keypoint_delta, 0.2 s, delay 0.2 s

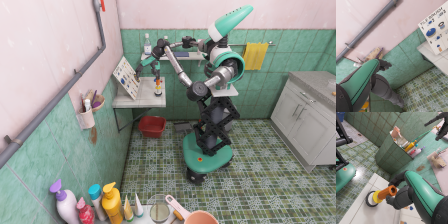R -85 654 1408, -1 100 -4, 2 -4 -100, 25, tips 15 28 124, 24 68 125, 6 68 125, -10 43 56, -22 42 51. L -128 465 1034, 0 100 0, 100 0 2, 96, tips 15 12 123, 21 -106 124, 4 -106 125, -13 -107 122, -28 -104 102. Base. Camera 1660, 0 59 81, 100 -1 0

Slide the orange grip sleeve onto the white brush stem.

R500526500499500485498501515t501508498i499495499m500496499r500500500l500500500 L500500500 B500500500
